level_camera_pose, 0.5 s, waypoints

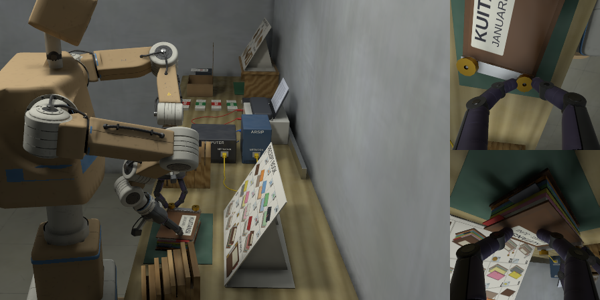R -135 794 1325, 46 76 46, -70 0 72, 32, tips 0 -25 146, 0 24 147. L -157 783 1465, 0 100 0, -97 0 -25, 17, tips 0 16 146, 0 -18 146. Base. Camera 859, 1 37 93, 100 -2 0
R466699581546576546430500572032t500500500i500500500 L461696616500600500403500475017t500500500i500500500 B500500500

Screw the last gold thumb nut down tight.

R466700581546577545430500571042t500496501i500506501 L461696616499600500409499459027t500506500i500494500
